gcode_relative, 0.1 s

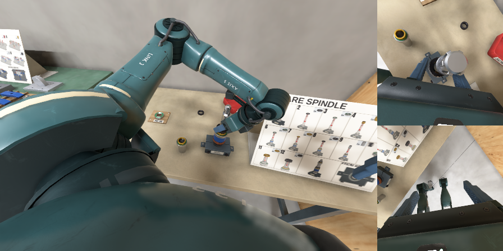R 387 -155 275, 0 0 -100, 0 -100 0, 110. L 421 212 146, 7 55 -83, 99 -13 0, 58. Base. Head 46 46. Camera 85 58 505, 48 50 -72, 72 -69 0

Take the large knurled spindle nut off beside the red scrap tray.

T2 G91 G1 X0.5 Y0.4 Z0.0 A0.0 B0.0 C-8.9 S57.7
